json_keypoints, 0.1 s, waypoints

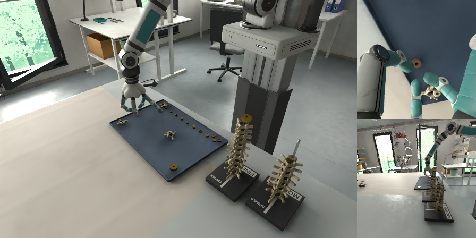R 642 -135 36, 0 0 -100, 93 38 0, 24, tips 0 -20 132, 113 -36 129, 12 16 133, -12 16 133, -108 -35 133. Base. Camera 974 721 626, -45 -68 -59, -83 56 -2
{"arm": {"points": [642.4, -134.7, 155.9, 621.6, -143.0, 36.0, 662.5, -126.4, 35.9], "thumb": [0.0, -20.4, 132.4], "index": [113.0, -36.4, 128.8], "middle": [12.0, 15.7, 133.0], "ring": [-11.9, 16.3, 132.9], "little": [-108.3, -35.4, 133.2]}, "base": [0.0, 0.0, 0.000]}

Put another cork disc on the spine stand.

{"arm": {"points": [642.2, -134.6, 156.3, 624.0, -141.9, 36.3, 660.1, -127.2, 36.2], "thumb": [0.0, -19.1, 131.9], "index": [110.5, -35.9, 130.9], "middle": [9.7, 13.7, 131.6], "ring": [-10.1, 14.1, 131.5], "little": [-111.3, -36.4, 130.2]}, "base": [-0.2, 0.6, 0.000]}
